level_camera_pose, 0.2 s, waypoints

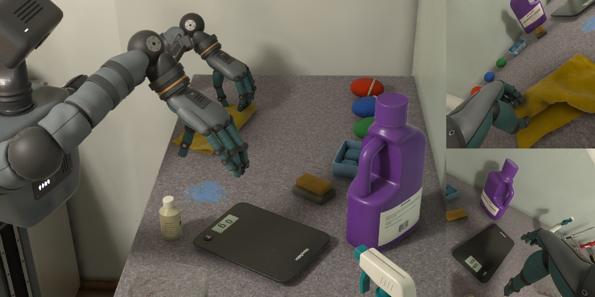R -49 665 1115, 0 100 0, 90 0 -44, 96, tips 15 -12 123, 21 106 124, 4 106 125, -13 107 122, -28 104 102. L -13 845 1672, 7 100 -5, -84 9 53, 31, tips 15 -24 125, 21 -70 125, 4 -70 125, -13 -70 122, -27 -72 110. Camera 879, -2 50 86, 100 5 0
R488666529500600500590500456096t500500500i500500500m500500500r500500500l500500500 L497711668507600495416509553031t500500500i500500500m500500500r500500500l500500500

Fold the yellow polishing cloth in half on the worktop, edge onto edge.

L496715668507600495416509553031t499501500
